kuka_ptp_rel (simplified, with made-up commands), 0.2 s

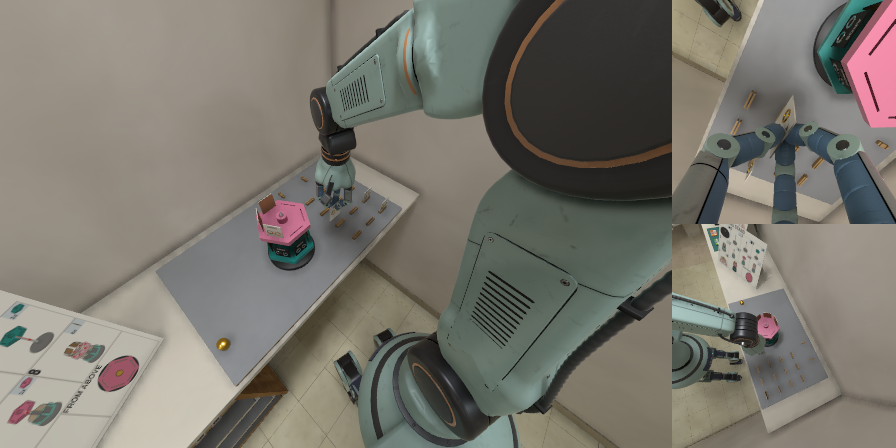R joints 1 2 114 0 55 -21, 389 -6 1052, 3 0 -100, 94 35 2, 0, tips 0 -8 147, 7 5 146, -6 4 147. Torso joints 259. Base. Camera 39 176 1498, 52 -27 -81, -46 -89 0

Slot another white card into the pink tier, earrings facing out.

PTP_REL {A1 -6.88, A2 -1.56, A3 -2.79, A4 -1.68, A5 5.64, A6 7.18}
